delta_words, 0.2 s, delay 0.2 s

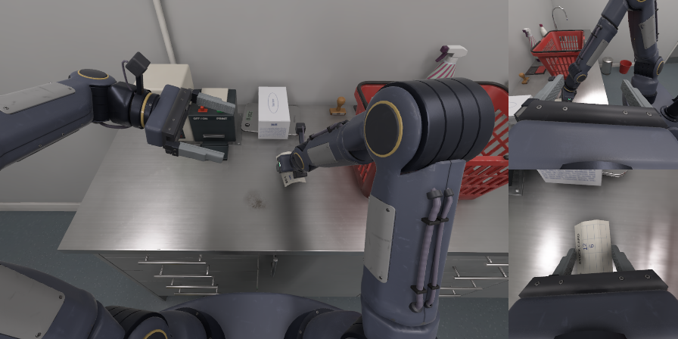R 117 616 501, -9 85 52, 99 0 17, 67. L -57 308 336, 96 27 -9, -12 8 -99, 110. Camera 1543, 0 78 62, 100 0 0

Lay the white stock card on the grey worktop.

R down 1 open 27 L right 0
